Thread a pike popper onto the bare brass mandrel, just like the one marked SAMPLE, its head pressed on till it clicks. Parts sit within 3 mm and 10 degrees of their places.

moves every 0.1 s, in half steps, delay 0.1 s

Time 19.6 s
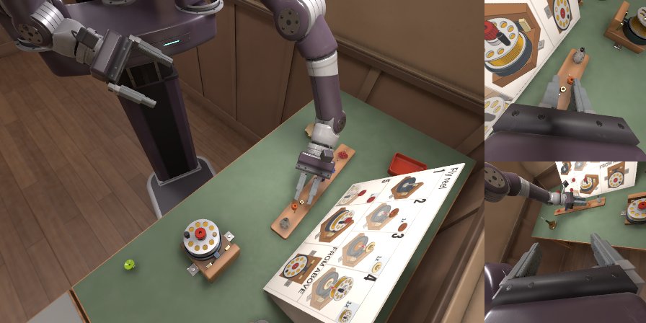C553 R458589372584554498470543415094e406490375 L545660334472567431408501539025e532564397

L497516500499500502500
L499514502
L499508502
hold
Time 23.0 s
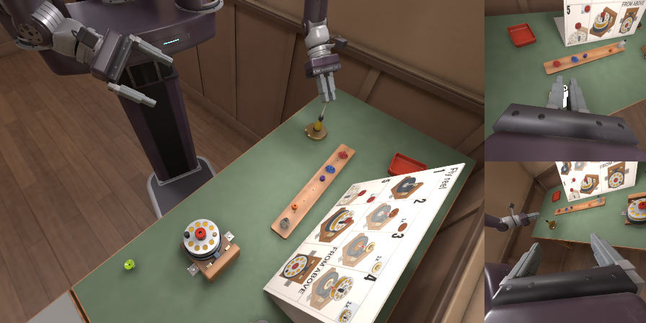C553 R458589372584554498470543415094e406490375 L571631407524567430405501468013e538526447

hold
L497498500500498500500
hold
L498502499
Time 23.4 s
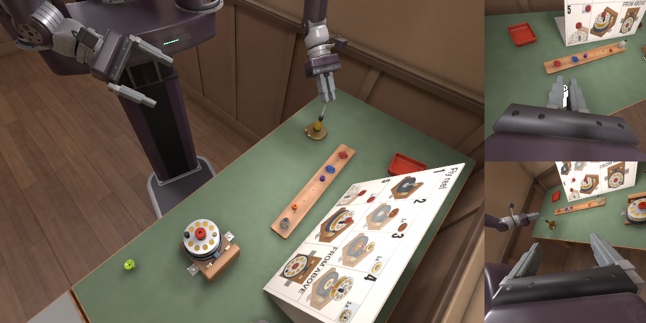C553 R458589372584554498470543415094e406490375 L571632407525567430405501467013e538526447

L498506499
L498510499
L500514500
L500520500
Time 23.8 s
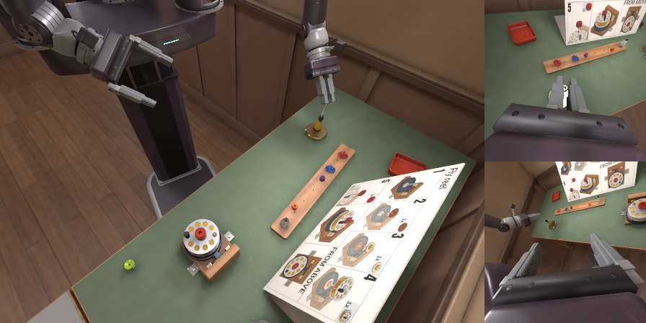C553 R458589372584554498470543415094e406490375 L571634407525567430405501468013e538529447

L497528500
L497534500
L498542499
L498538499
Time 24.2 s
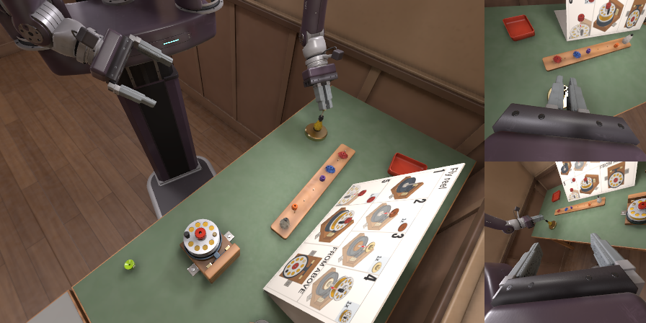C553 R458589372584554498470543415094e406490375 L571642407524567430405501468013e540537447

L497524500
L499512502502500501512
hold
hold
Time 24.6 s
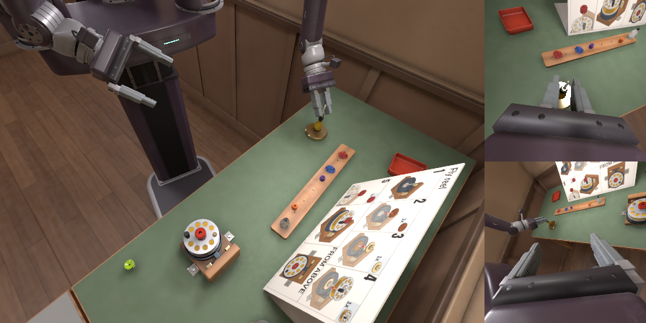C553 R458589372584554498470543415094e406490375 L571646407524567430405500468024e541540447

hold
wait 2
L497484498
L498468493501502498500
L500454477
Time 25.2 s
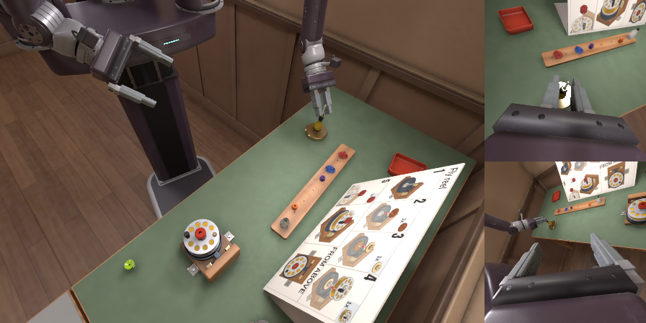C553 R458589372584554498470543415094e406490375 L571644407524567430405500468024e540537446

L502450456500502500500
L497462429502502501500
L487480409502504501500
L475498402502504501500
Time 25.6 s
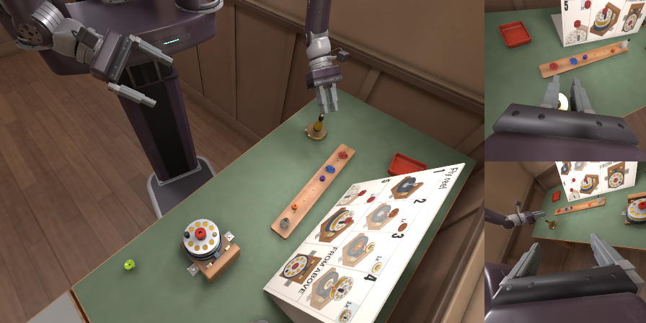C553 R458589372584554497470543415094e406490375 L571635394523568431405501469024e538529435

L467510403503504500500
L460518405
L457520408500504500500
L452524412500504500500
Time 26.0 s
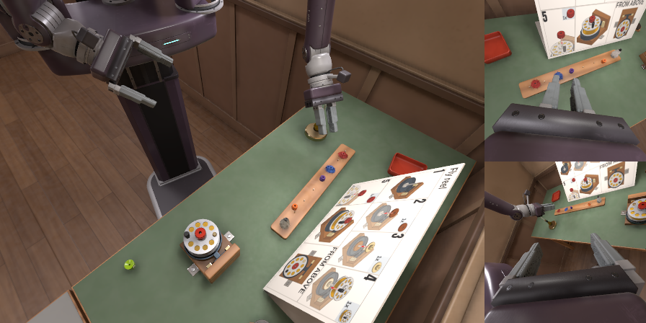C553 R458589372584554498470543415094e406490375 L564638373521570431404501472024e533532418

L449526412501504498500
L448530414
L448534417502502501500
L448536417502504501500
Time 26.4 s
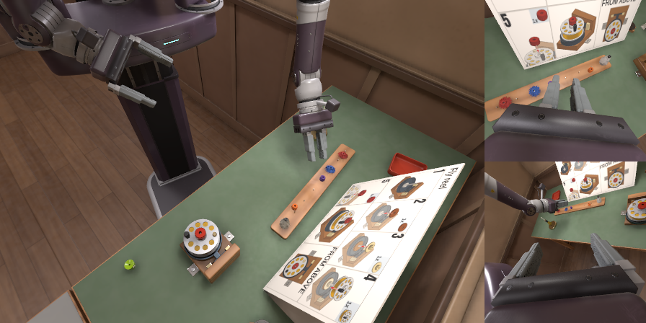C553 R458589372584554497470543415094e406490375 L553645353519570432403501474024e526539402

L451538416
L455540421501502498500
L462542432501502498500
L473536453500502500500
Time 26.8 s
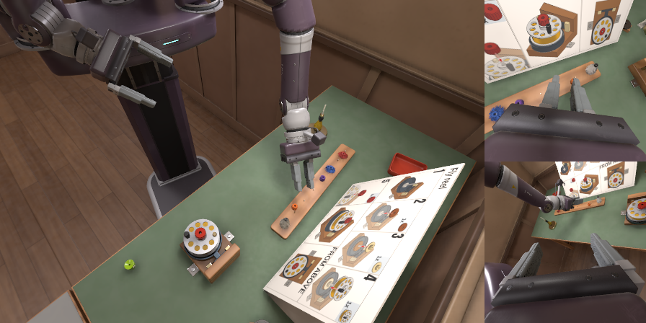C553 R458589372584554497470543415094e406490375 L543654335517571432403501477024e517548390

L486528476500502500500
L493514492
hold
hold
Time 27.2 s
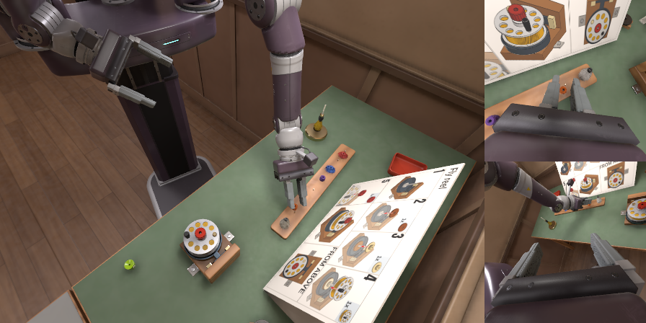C553 R458589372584554498470543415094e406490375 L540659330516572432403501478024e516553388

hold
L500508503
L500518503
L500522503
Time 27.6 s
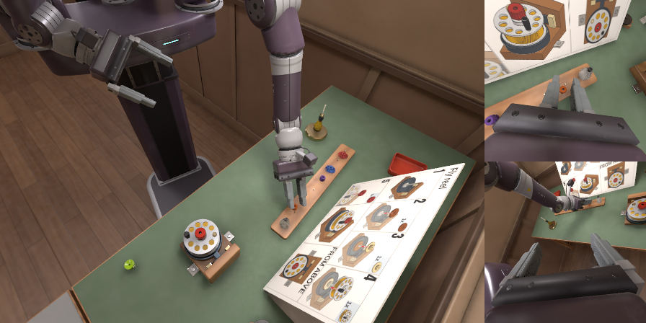C553 R458589372584554498470543415094e406490375 L540660330516572432403501478024e516555388

L500520503500500503500
L499510502
L499502502500500500500
hold
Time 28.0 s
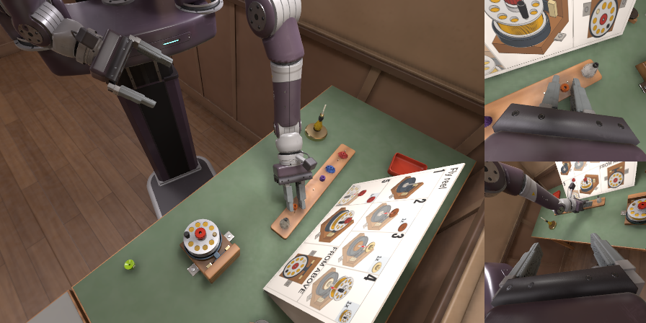C553 R458589372584554498470543415094e406490375 L540664330515572432403500478024e516558389

L499498502500500500485
hold
hold
hold
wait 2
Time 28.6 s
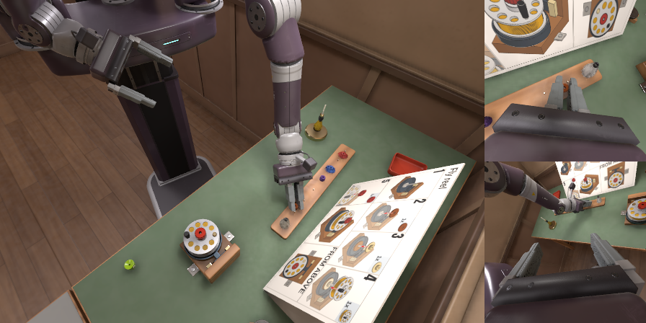C553 R458589372584554498470543415094e406490375 L541664330515572432403499478014e516558389

L501484508
L505470519
L514458544500498500500
L524450567500496500500
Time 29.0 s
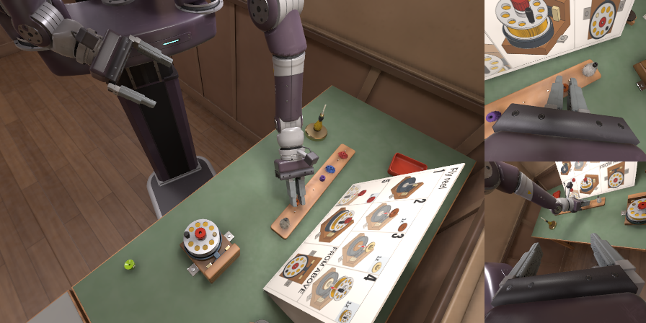C553 R458589372584554498470543415094e406490375 L542659335516572432403500477014e518552391

L532446583
L534448590500496500500
L534452593
L534454593500496500500
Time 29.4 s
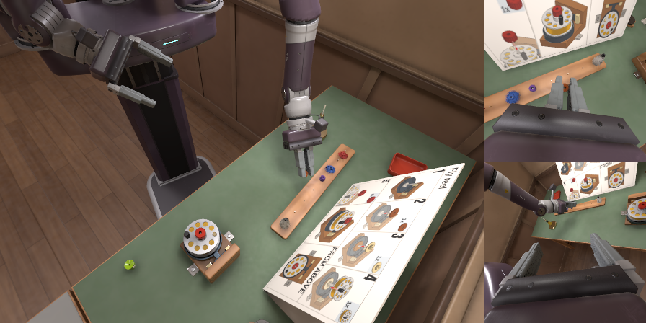C553 R458589372584554498470543415094e406490375 L550648354518572433403500474014e526539404

L534454593
L534456593500498500500
L537460595500496500500
L537462595
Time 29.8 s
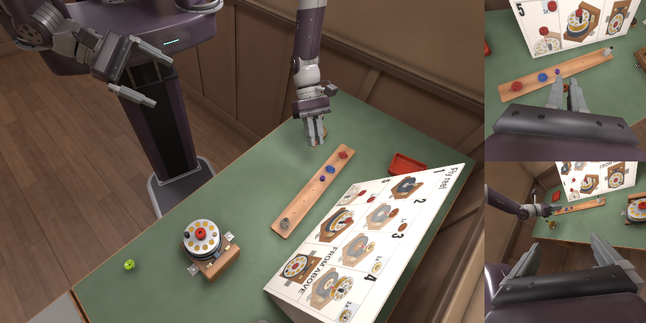C553 R458589372584554498470543415094e406490375 L558639375520572433404500472014e532530420

L536466597500496500500
L538470598501496498500
L536476597503496500500
L534482590502496501500
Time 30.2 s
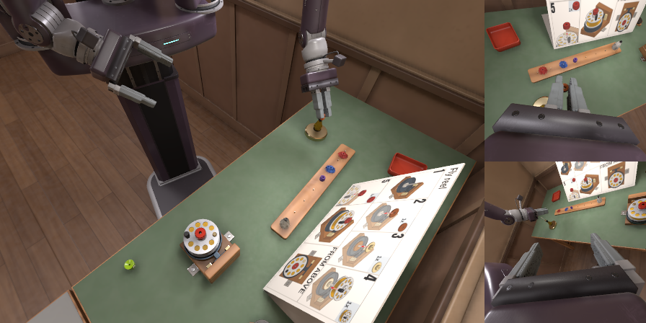C553 R458589372584554498470543415094e406490375 L567632396522572434405501469014e535524436

L525490568
L517496544
L507498521
L501498506
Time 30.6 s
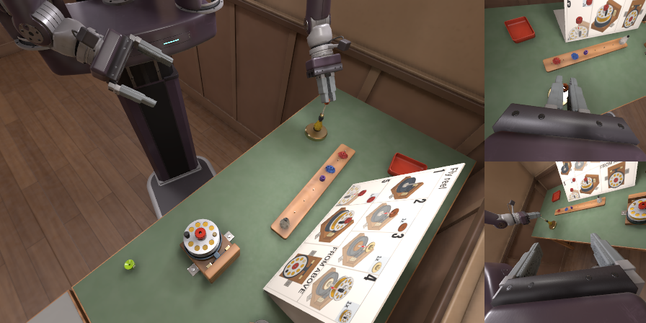C553 R458589372584554498470543415094e406490375 L571631407522572434405500468014e537524444

hold
hold
L499504502
L499512502
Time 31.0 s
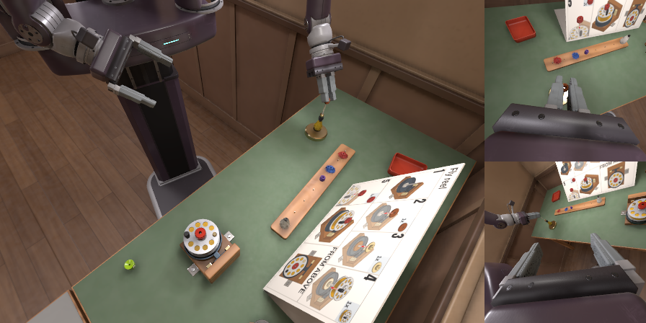C553 R458589372584554498470543415094e406490375 L571632407522572435405501468014e537524445

L497516500
L497520500500498497500
L498530499
L498540499
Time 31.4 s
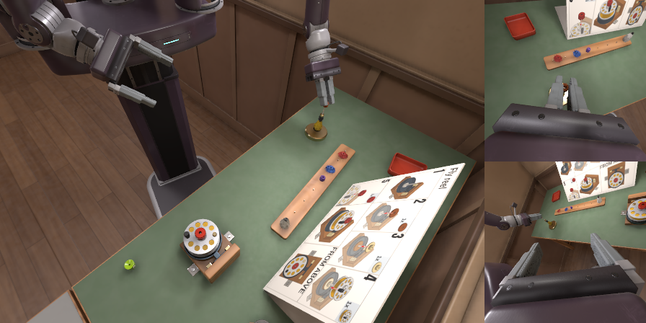C553 R458589372584554498470543415094e406490375 L571637407523572434405501468014e538529445

L499534502
L497524500500500500511
L498510499
hold
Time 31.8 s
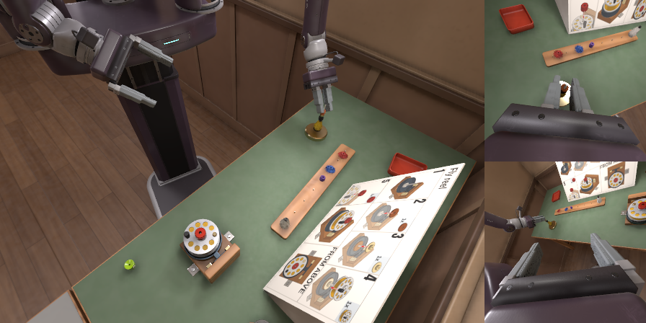C553 R458589372584554498470543415094e406490375 L571643407523572434405501468025e539535445

L497498500
hold
hold
hold
L499486494502502501500
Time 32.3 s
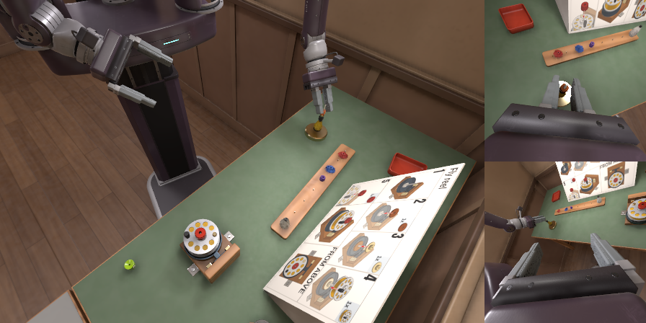C553 R458589372584554498470543415094e406490375 L571643407523572434405501468025e539535445

L502476484504502501503
L511474460506504502500
L521478438506506502504
L531500428509506502500
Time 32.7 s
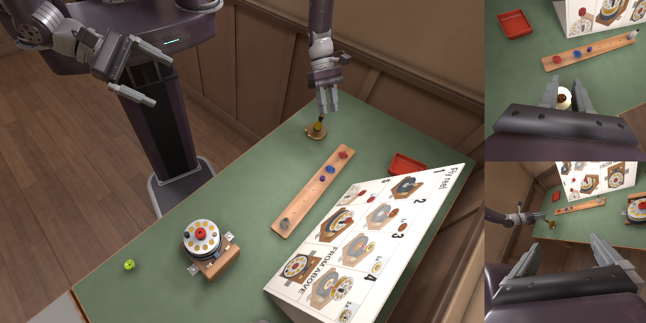C553 R458589372584554497470543415094e406490375 L574638399520575437404501470032e539530437

L539524427509506502500
L545546433509506502500
L544560443507506501500
L536568454504506501500
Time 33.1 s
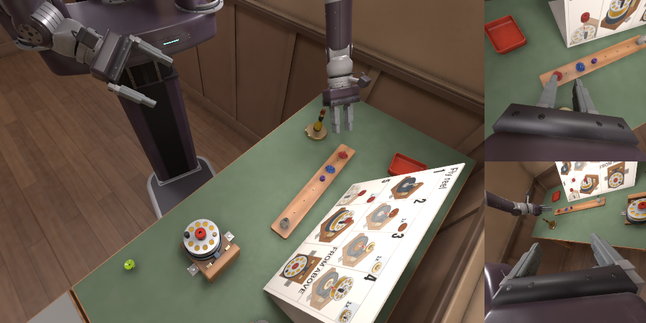C553 R458589372584554498470543415094e406490375 L583648383515579441403501476032e543540425

L529566467504504501500
L516550480
L506532492502500497500
L500516500501500498500
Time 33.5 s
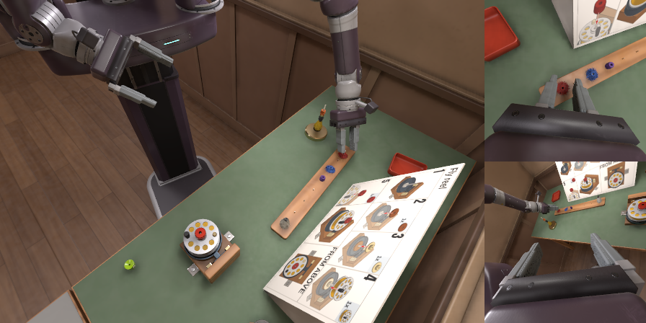C553 R458589372584554498470543415094e406490375 L587660378513581442402500478032e545554421

hold
L499498502
hold
L499498502
L499506502
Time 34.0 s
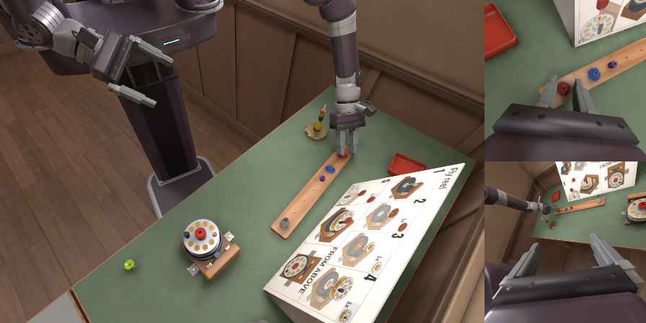C553 R458589372584554498470543415094e406490375 L588660378513581443402500478032e545554422

L500514500
L500518500
L497518500
L497510500
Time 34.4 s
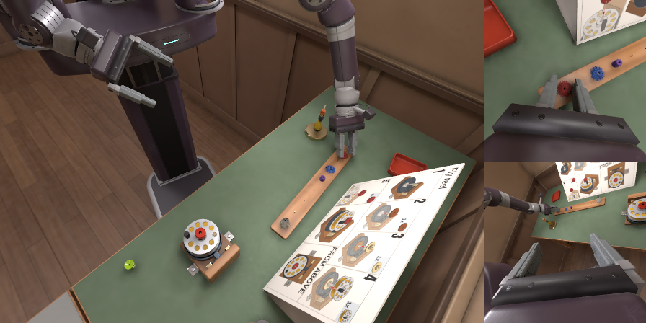C553 R458589372584554498470543415094e406490375 L588665378513581442402500478032e545559422

hold
hold
L497496500501500498483
hold
hold
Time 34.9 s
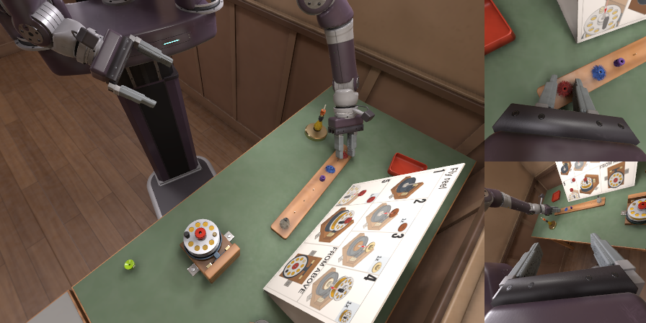C553 R458589372584554498470543415094e406490375 L588665378514581443402501478020e545559421

hold
L499498502
hold
hold
hold
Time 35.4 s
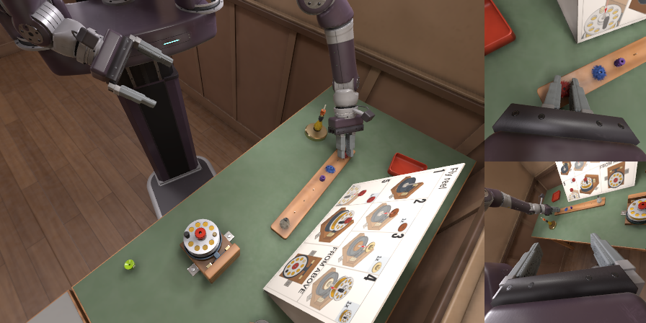C553 R458589372584554498470543415094e406490375 L588665378514581443402501478020e545559421

L496484502500498500500
L493466505
L486442517500498500500
L479424530500496500500
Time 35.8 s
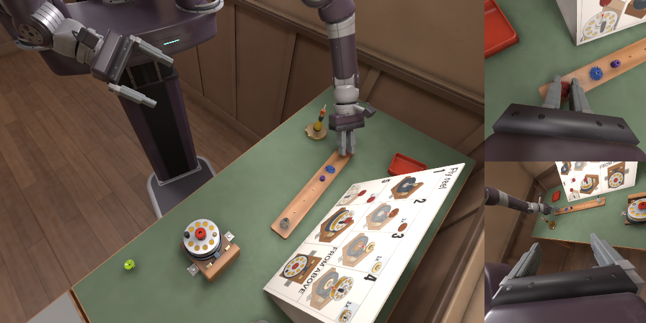C553 R458589372584554498470543415094e406490375 L587658379515581443403502476020e545551422

L471418543499494502500
L464418553499494502500
L459424559500496503500
L458432564500496503500
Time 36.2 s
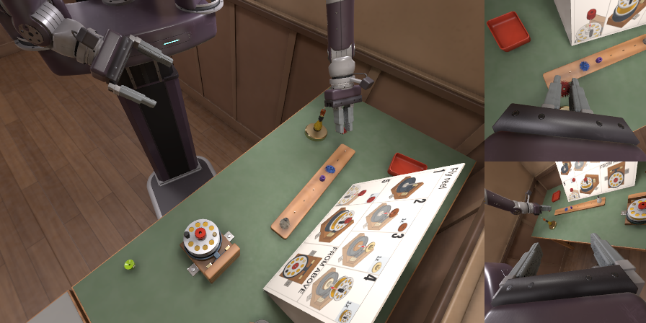C553 R458589372584554498470543415094e406490375 L580641391518581444404502471020e541532429

L457444568499496502500
L455458567500496500500
L465476551502496501500
L477492533
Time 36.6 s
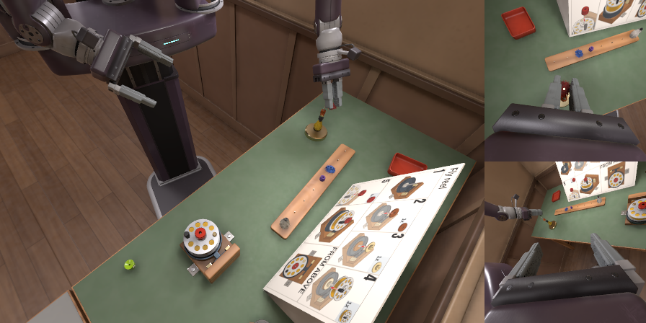C553 R458589372584554498470543415094e406490375 L572632404520581445405502467020e536521438

L488500516
hold
hold
L497498500
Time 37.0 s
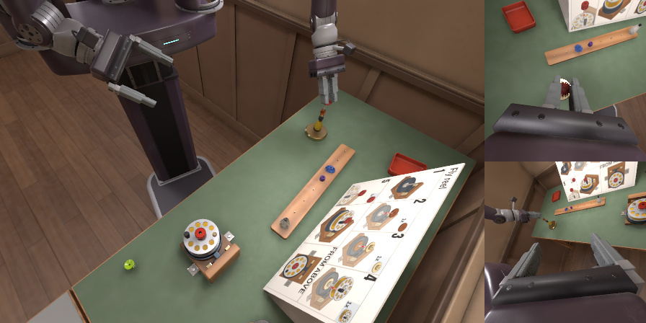C553 R458589372584554498470543415094e406490375 L571632406520581445405501468020e536520440

hold
L497504500
L496512499
L497520500
L497524500
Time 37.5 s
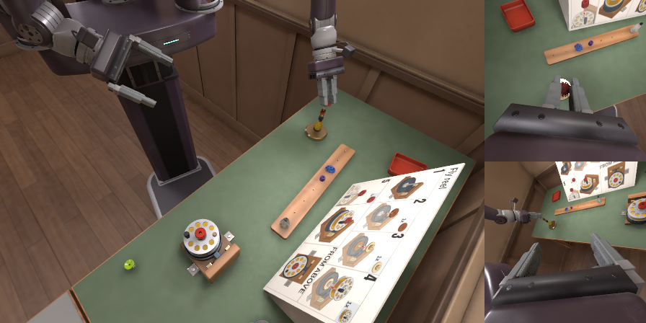C553 R458589372584554498470543415094e406490375 L571635406520581445405501468020e536523440

L497524500
L497520500498500499512
L497512500
hold
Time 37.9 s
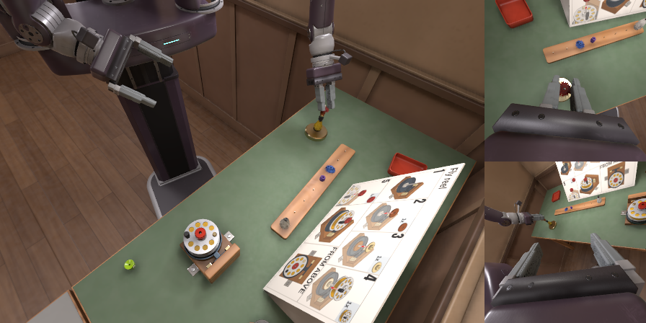C553 R458589372584554498470543415094e406490375 L571640406520581444405501468032e538528440

hold
hold
hold
R488498496 L497482498500502500500
R476498489 L493468492499504502500
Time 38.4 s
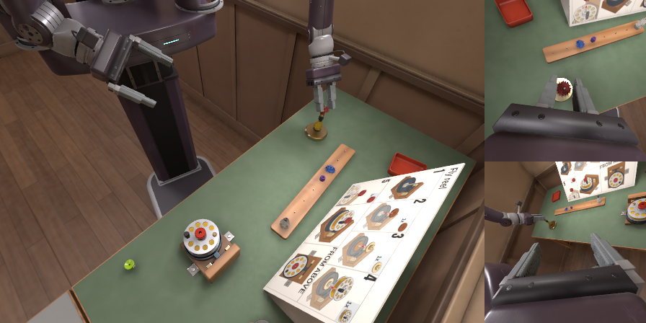C553 R457589372584554498470543415094e405489375 L571639406520581444405501468032e537526440

R456498478 L479458478499508502500
R441498469501500498500 L464454459497510500500
R434498464 L446466440496512499500
R436498465 L429486429496514499500
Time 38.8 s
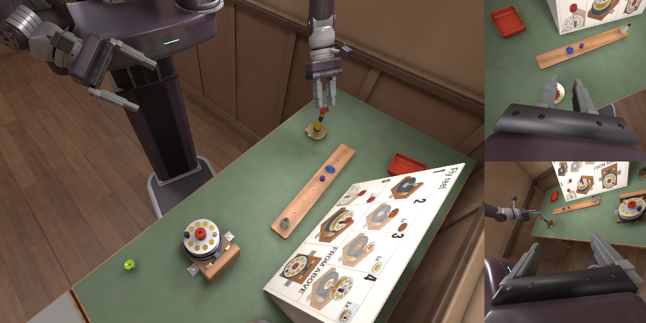C553 R445589366584554498470543415094e395490368 L563631398515580442403500475032e533519435

R451498475500500500500 L421500426496516502500
R470500484 L419508429496516502500
R486500492 L418512433494516501500
R496500499500500500500 L415514436494516501500
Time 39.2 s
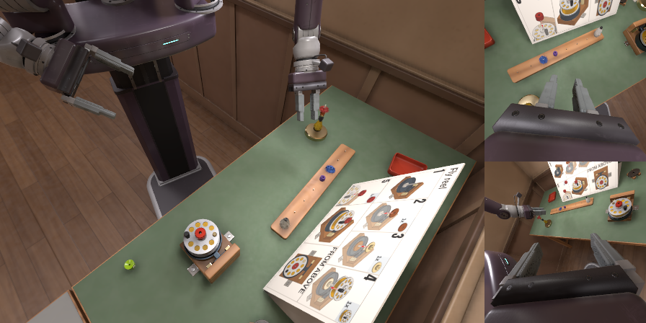C553 R438589361584554498470543415094e388490365 L546632382508578438401499486032e527519423

L413514439494514501500
L410514443494514501500
L409514444494514501500
L408514446497514500500
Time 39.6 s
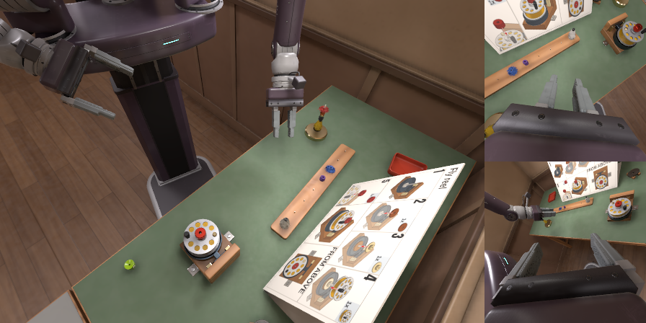C553 R438589361584554498470543415094e388490365 L527636369501576435400499497032e518523412

L407512447497516500500
L407512447494516501503
R499498502 L407512447494514501500
L405512449496514502500
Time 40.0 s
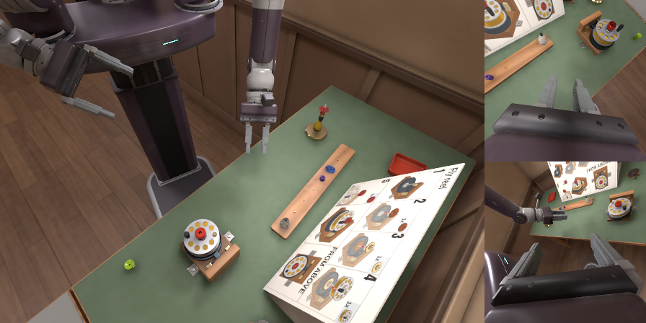C553 R438589361584554498470543415094e388490365 L506639357494575434400499507035e506527400

L407510447494514501500e441518446
L407510447494514501500e434518458
Re498502496 L409510444496514502500e429520470
L412510444497514500500
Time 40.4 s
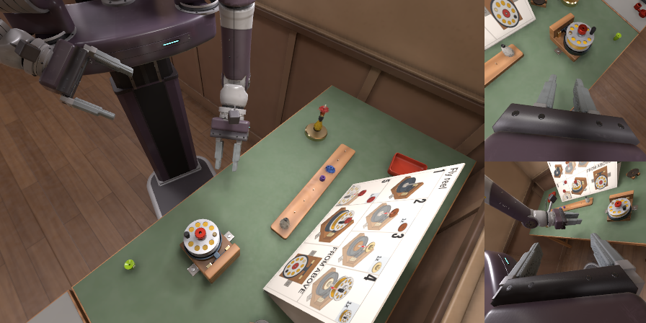C553 R438589361584554498470543415094e388490365 L486641345487573433402498517035e491531391

L413510442496514499500
L413512439494514501500
L415514436496514502500
L419514434496514502500
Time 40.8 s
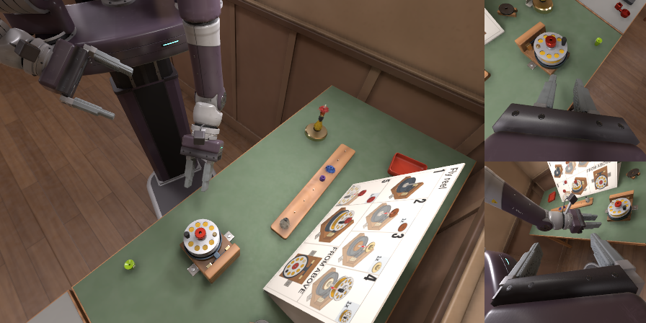C553 R438589361584554498470543415094e388489365 L467644331480571433404499527035e477536385

L423516432496514502500
L425518431497512500500
L427520428496512499500
L430520425494512501500
